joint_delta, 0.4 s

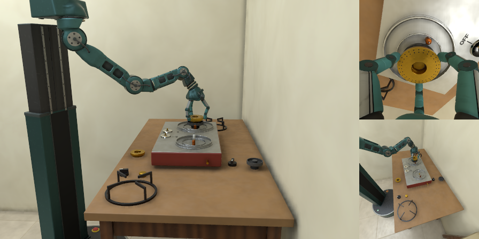R joints -48 44 63 -20 -73 -149, 498 409 137, 0 0 -100, -96 -29 0, 85, tips 0 -51 152, 44 25 153, -43 25 152. Torso joints 760. Base. Camera 1165 -1065 527, -45 86 -24, 89 46 -1

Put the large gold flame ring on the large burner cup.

R501496489498515505485t500517497i478487495m522488495 B500500500
